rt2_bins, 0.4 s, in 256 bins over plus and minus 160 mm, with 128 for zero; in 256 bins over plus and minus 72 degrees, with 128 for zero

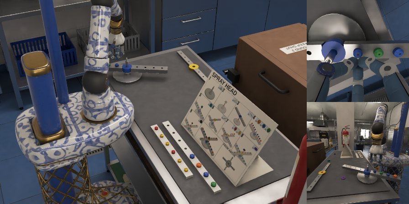R 289 379 128, -3 1 -100, -49 87 2, 1, tips 0 -8 147, 7 4 147, -8 5 147. Base. Camera -294 -1322 1206, 34 72 -61, 90 -43 0

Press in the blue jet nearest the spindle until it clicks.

0 126 129 105 128 128 128 255 128 131 127 124 125 126 131 126 127 128 128 128
